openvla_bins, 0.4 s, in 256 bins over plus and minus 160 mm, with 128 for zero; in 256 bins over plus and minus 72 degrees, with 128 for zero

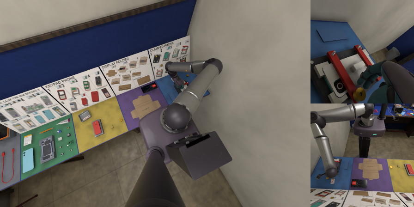R 223 -172 1006, 3 38 92, 80 54 -25, 39, tips 15 20 124, 24 74 125, 6 73 125, -10 41 66, -21 39 59. Base. Camera 933, 0 -36 -93

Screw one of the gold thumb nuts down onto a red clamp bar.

127 130 127 128 97 49 102 128 128 128 128 128 128 128 128 128 128 128 128 128 128 128 128 128 128
